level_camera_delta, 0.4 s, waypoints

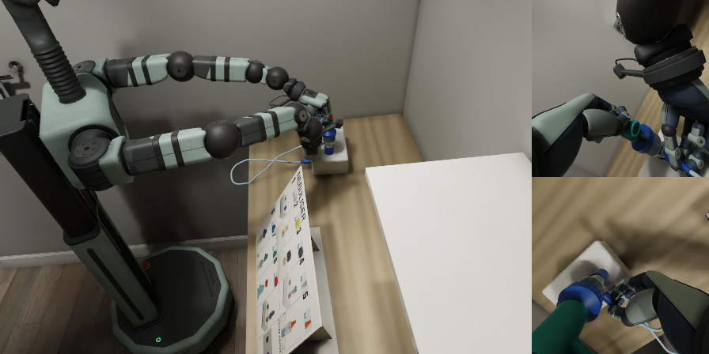R 63 840 974, 6 41 91, -1 91 -41, 7, tips 11 30 104, 21 50 105, 5 48 106, -8 36 47. L 97 756 978, 35 92 -15, -84 38 38, 0, tips 29 -55 86, 17 -35 53, 5 -34 54, -8 -32 50. Base. Camera 1755, -8 70 71, 99 12 0

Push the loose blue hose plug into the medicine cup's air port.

R510498500501501498493t504521491i498488496m500488494r500500500 L497521498500500504500t500500500i500500500m500502500r500500500 B500500500
